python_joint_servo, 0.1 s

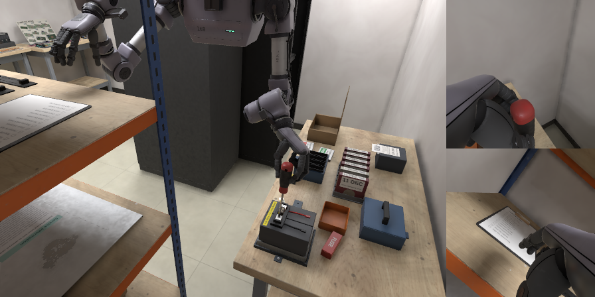R joints 38 23 123 -155 106 -170, 536 -224 543, 26 -2 -97, 96 5 26, 96, tips 15 -12 123, 26 105 124, 5 106 125, -16 106 122, -40 102 103. L joints -1 8 110 -26 -75 90, 487 393 275, 50 -9 -86, -20 -98 -1, 24, tips 16 -26 124, 22 -66 125, 5 -65 125, -12 -43 56, -28 -40 51. Torso joints 749. Base. Camera 1144 476 755, -79 -33 -52, -39 92 0
right.servo_j([0.669, 0.403, 2.144, -2.711, 1.859, -2.964])
right.gripper.move(0.096)
right.move_thumb(0.015, -0.012, 0.123)
right.move_index(0.026, 0.105, 0.124)
right.move_middle(0.005, 0.106, 0.125)
right.move_ring(-0.016, 0.106, 0.122)
right.move_little(-0.040, 0.102, 0.103)
left.servo_j([-0.023, 0.135, 1.923, -0.454, -1.317, 1.578])
left.gripper.move(0.024)
left.move_thumb(0.016, -0.026, 0.124)
left.move_index(0.022, -0.066, 0.125)
left.move_middle(0.005, -0.065, 0.125)
left.move_ring(-0.012, -0.043, 0.056)
left.move_little(-0.028, -0.040, 0.051)
torso.move(0.749)
base.move(0.000, 0.000, 0.000)

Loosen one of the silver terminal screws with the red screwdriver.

right.servo_j([0.670, 0.404, 2.143, -2.710, 1.859, -2.963])
left.servo_j([0.150, -0.039, 1.691, -0.825, -1.570, 1.956])
left.gripper.move(0.009)
left.move_thumb(0.020, -0.063, 0.108)
left.move_index(0.020, -0.046, 0.118)
left.move_middle(0.005, -0.047, 0.117)
left.move_little(-0.027, -0.040, 0.051)
